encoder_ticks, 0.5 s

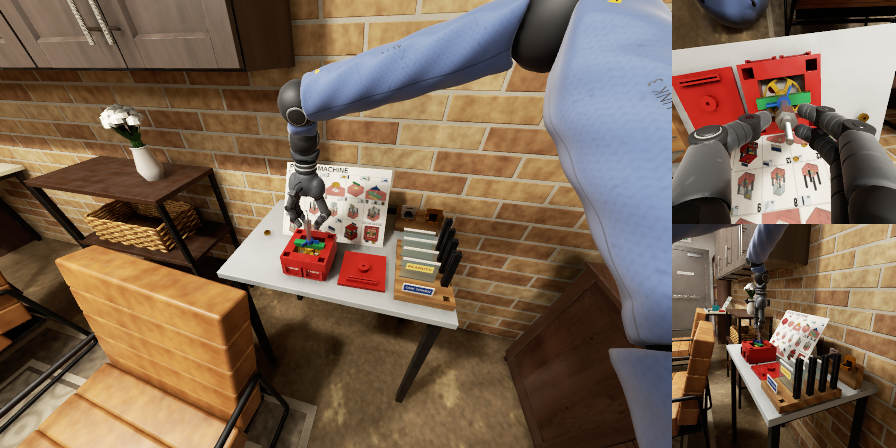R joints 119 8 -112 98 -66 26 112, 711 128 155, 1 4 -100, 35 94 4, 32, tips 0 -28 176, 15 27 178, -15 26 178. Torso joints 603. Base. Head 4 37. Camera 137 -4 586, 80 6 -60, 7 -100 -1
3407,2134,778,3168,1293,2341,3317,32,0,-28,176,15,27,178,-15,26,178,603,0,0,2048,2094,2471

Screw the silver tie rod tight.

3440,2112,723,3151,1352,2400,2737,33,0,-29,176,15,28,178,-15,26,178,603,0,0,2048,2094,2471
